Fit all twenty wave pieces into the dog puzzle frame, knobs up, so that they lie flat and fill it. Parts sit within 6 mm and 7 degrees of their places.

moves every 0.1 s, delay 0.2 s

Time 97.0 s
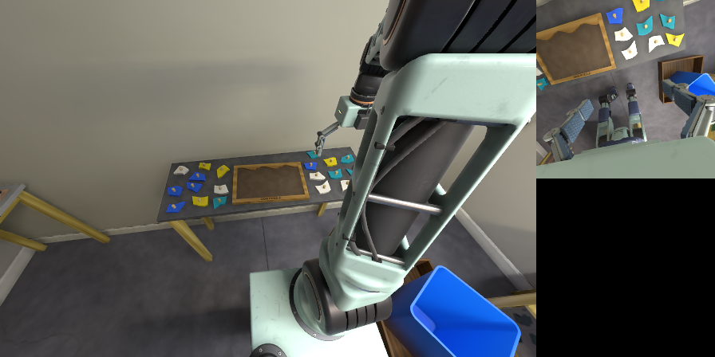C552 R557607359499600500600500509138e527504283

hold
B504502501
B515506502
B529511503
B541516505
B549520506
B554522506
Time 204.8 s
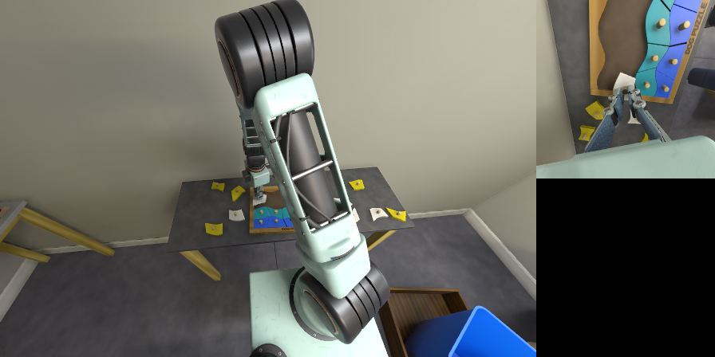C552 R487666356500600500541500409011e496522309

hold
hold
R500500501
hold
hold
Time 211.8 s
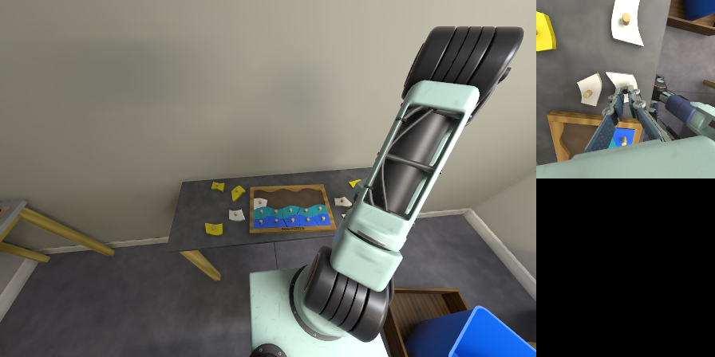C552 R589676339500600499541499409011e559528315

R495475503500498500500
R492478505500491500500
R488483506500483500500
R485488508500471501500
R484491509500461501500
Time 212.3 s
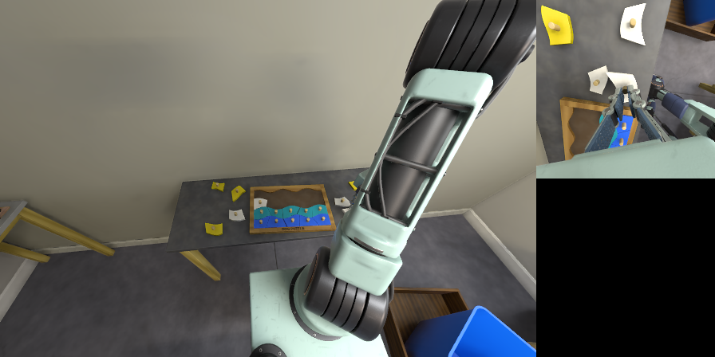C552 R586665341501600500549500413011e553520309

R484493510500454500500
R483495510500451500500
R482497510500449500500
R482498510500449501500
R482499510500449501500
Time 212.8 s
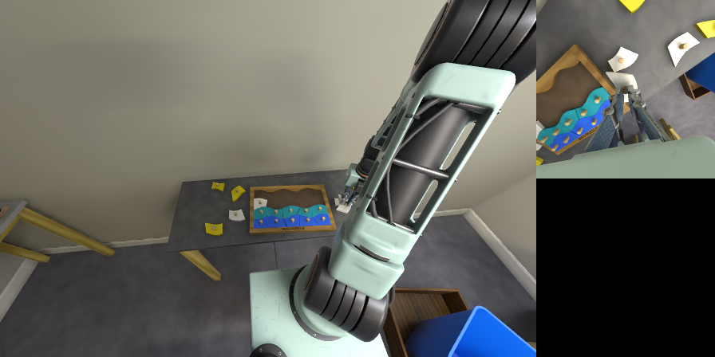C552 R578661345500600500594500466011e552517305

R482500510500449501500
R481501510501449500500
R482501510501449500500
R482501510500448500500
R482502510500450501500
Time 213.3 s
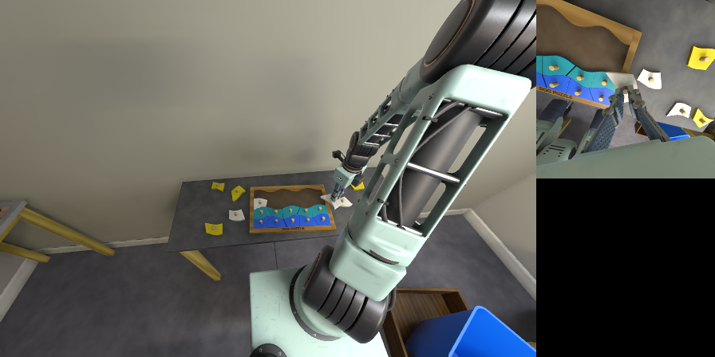C552 R567661351500600500575500567011e555517304

R482504509500455501500
R483506509501462500500
R485509509501473500500
R486512508500484500500
R491514505500493500500
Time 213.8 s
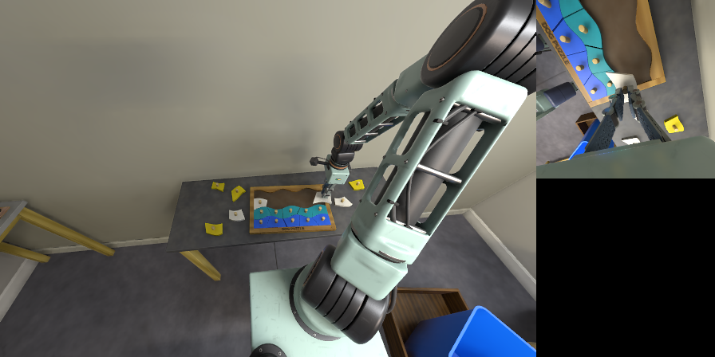C552 R557663356500600500501500600011e558520306

R496514501
R499511500
R500506500
hold
hold
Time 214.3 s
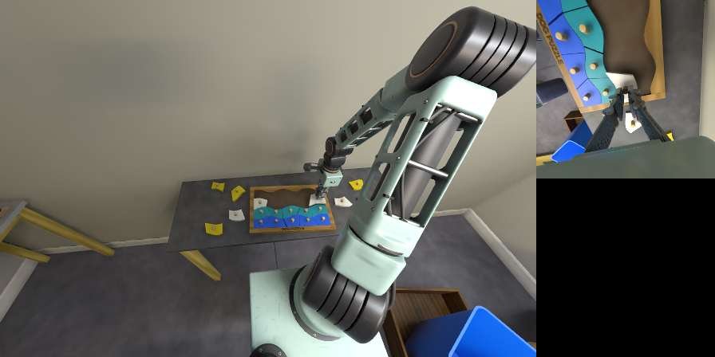C552 R554669358500600500491500600011e559525312

hold
R500500500
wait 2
R500502500500499500500
R500504501
R500505501
R500505501
R500505500
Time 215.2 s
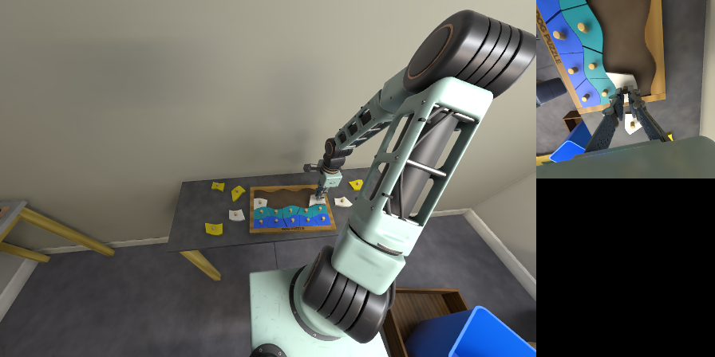C552 R554671358500600500491500600011e559526313

R501506499
R501505498
R501504499
hold
R500502500
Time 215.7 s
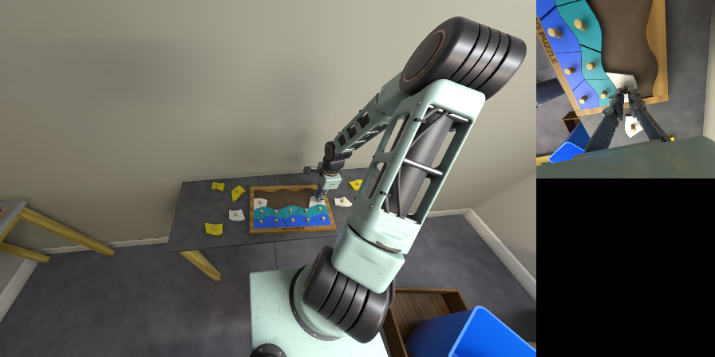C552 R555674358500600500491500600011e559527315

hold
hold
R500502500500501500510
hold
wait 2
R500496500500500500507
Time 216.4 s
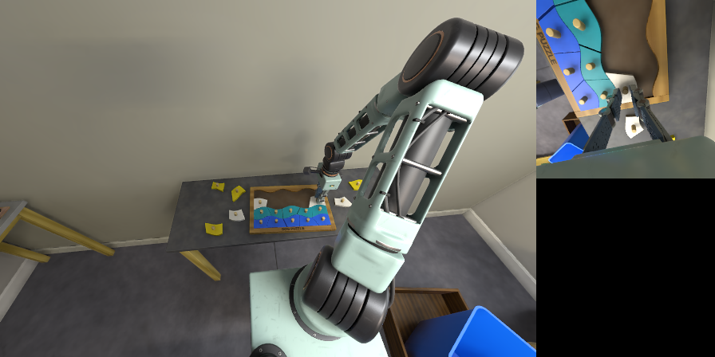C552 R555674358500600500491500600021e559528315

R500490500
R503483499
R509479498
R520481495
R534485493
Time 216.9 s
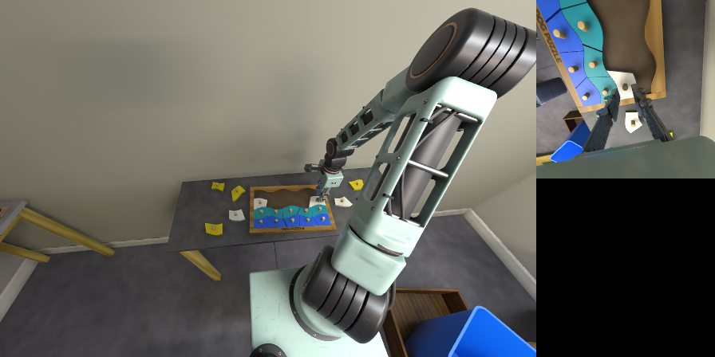C552 R556669358500600500491500600028e559525312

R545490491
R549494490
R550497489
R549499490
R551499490
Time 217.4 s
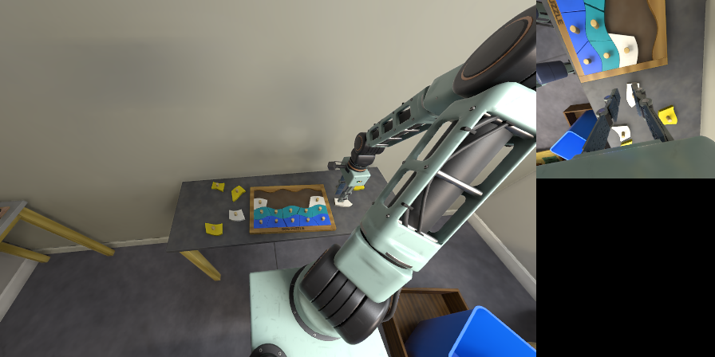C552 R576663353500600500491500600028e568522301

R550501490
R550502489
R550504489
R546506490
R541510491
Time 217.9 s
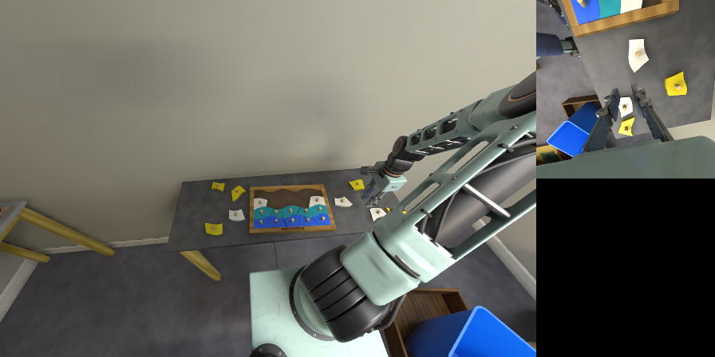C552 R603663347499600500491500600028e581527293

R530511494e518515495
R519512497
R509510498
R503506499
R500503500
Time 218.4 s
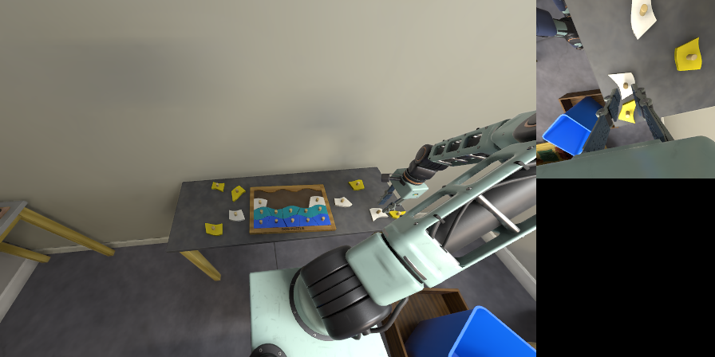C552 R620669343499600500491500600028e591535290

hold
hold
hold
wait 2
R500504501
R500509501
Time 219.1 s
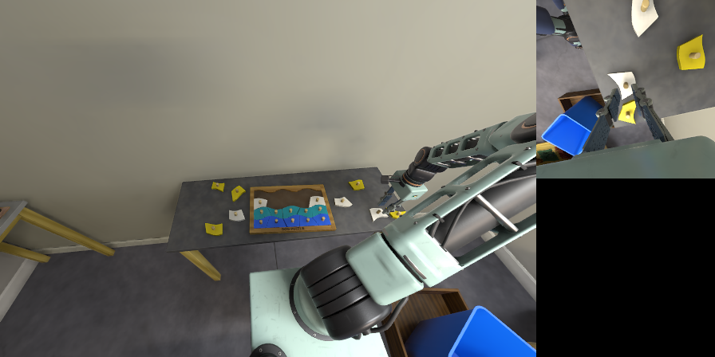C552 R620670343500600500491500600028e592536290

R500513501
R500514501500500500493
R500512500
R500508500
R500504500
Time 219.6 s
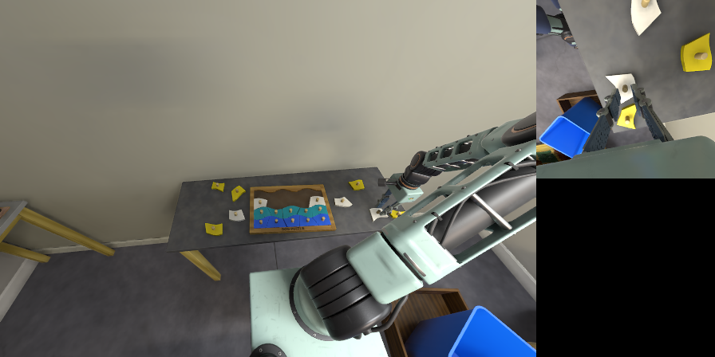C552 R620675344500600500491500600022e593539292

hold
hold
R500500500500500500486
hold
hold
hold
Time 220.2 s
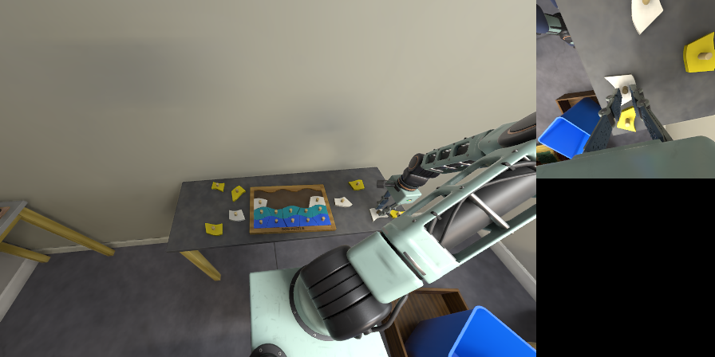C552 R620677344500600500491500600021e594540293

hold
hold
R500499500500500500495
hold
hold
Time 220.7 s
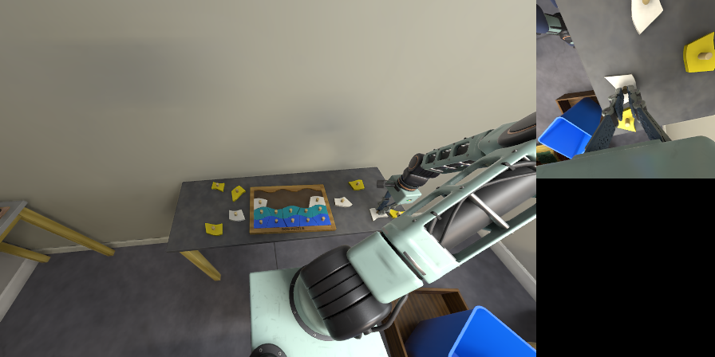C552 R620677344500600500491500600011e594540293

hold
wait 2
R500493500
R499484500
R493475501
R486472502500502500500
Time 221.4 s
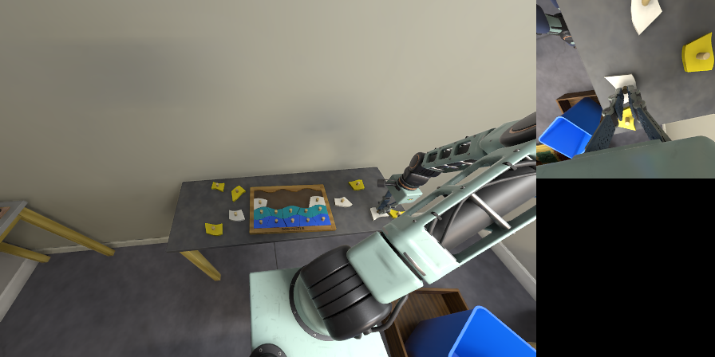C552 R620675344500600500491500600011e594540293

R478474503500508500500
R472480503499514500500
R469487504499524501500
R467491505500533501500
R466493505500541500500
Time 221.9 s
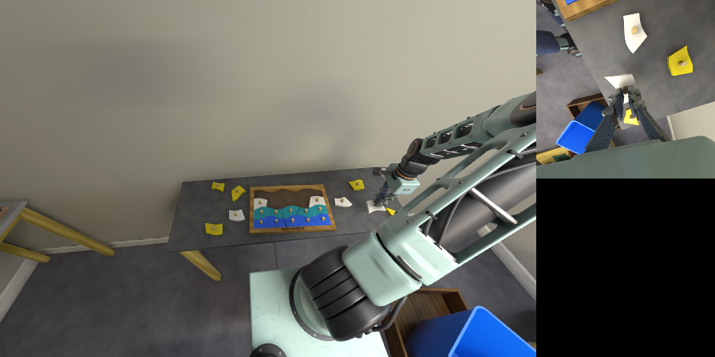C552 R610662345501600500507500600011e585529291

R466494504499547500500
R466496505499550501500
R466497505500550501500
R466498504500549500500
R465499504499550500500
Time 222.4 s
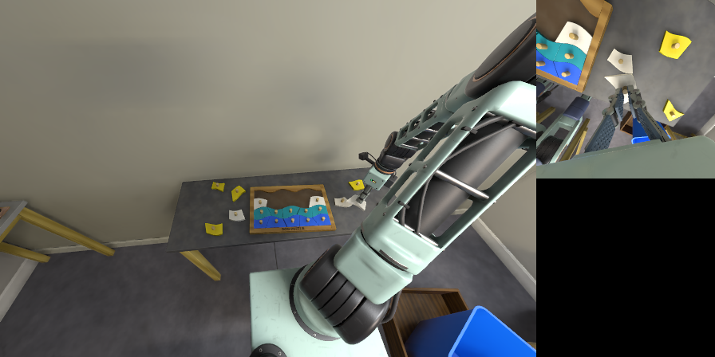C552 R593659348500600500573500569011e569521298

R466500505499550500500
R466500505500550500500
R465500504500550500500
R465501504500550500500
R466502505500550500500
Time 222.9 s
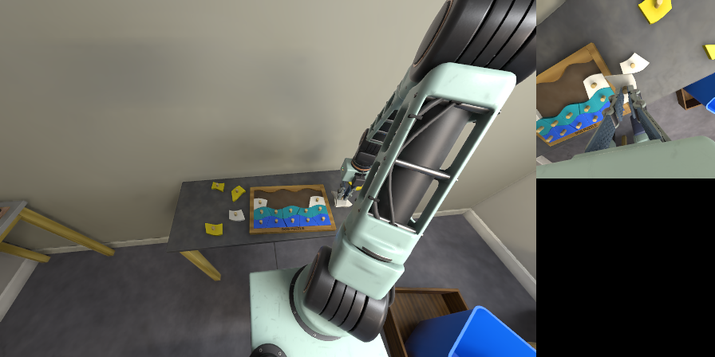C552 R573659351500600500596500473011e552517305

R466502505500550500500
R467502504500548500500
R467503504500547500500
R467505504500541500500
R466507505500534500500
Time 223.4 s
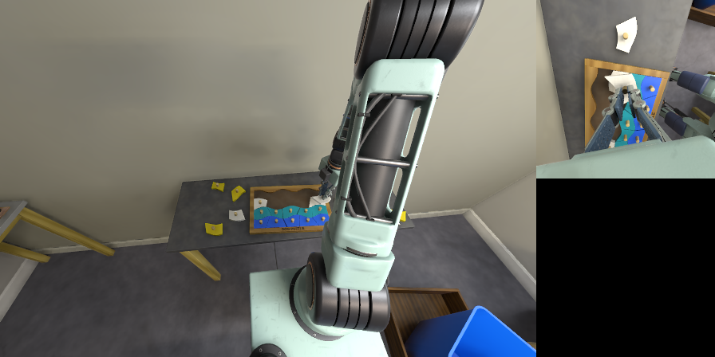C552 R554660353500600500537500407011e534516310

R468511505500524500500
R472514504500515500500
R482516502500507500500
R492515501
R498511500
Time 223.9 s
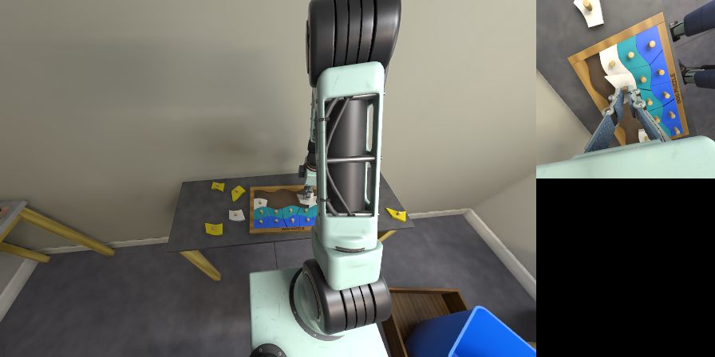C552 R538664356500600500490500400011e520520314

R500506500
hold
hold
hold
hold
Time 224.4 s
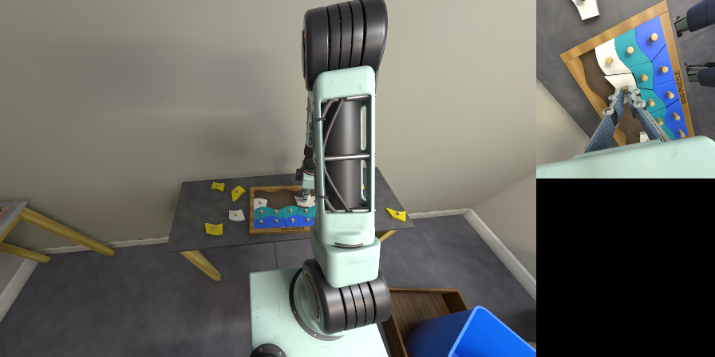C552 R536669356500600500489500401011e520523318

hold
R499502499500501500500
R499504499
R499506500
R499506500
R500506500
R501506499
